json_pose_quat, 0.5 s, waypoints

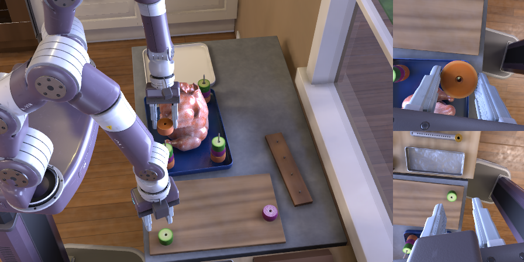R 334 -203 1134, 0 0 -100, -89 -45 0, 40. L 305 186 1030, 5 -37 -93, -100 -9 -2, 49. Base. Camera 465 -837 2195, -4 65 -76, 100 7 0
{"right": {"position": [0.334, -0.203, 1.134], "rotation": [0.002, -0.851, 0.525, -0.001], "gripper": 0.040}, "left": {"position": [0.305, 0.186, 1.030], "rotation": [0.122, 0.723, -0.664, 0.148], "gripper": 0.049}, "base": [0.000, 0.000, 0.000]}

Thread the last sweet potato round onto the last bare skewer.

{"right": {"rotation": [0.002, -0.851, 0.525, -0.002]}, "left": {"position": [0.233, 0.311, 1.028], "rotation": [0.135, 0.657, -0.730, 0.130], "gripper": 0.046}}
